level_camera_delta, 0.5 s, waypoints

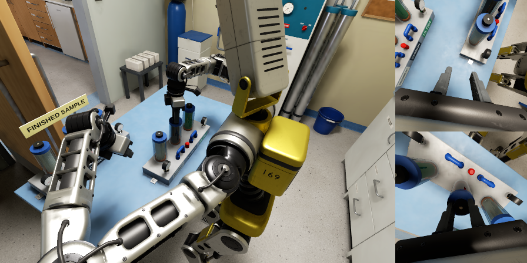R -51 533 692, 0 100 0, 28 0 -96, 28. L -199 493 443, 14 88 45, 96 0 -29, 39. Base. Camera 717, 5 66 75, 100 -8 0

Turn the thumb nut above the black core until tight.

R500500500500624500472 L500500500 B500500500
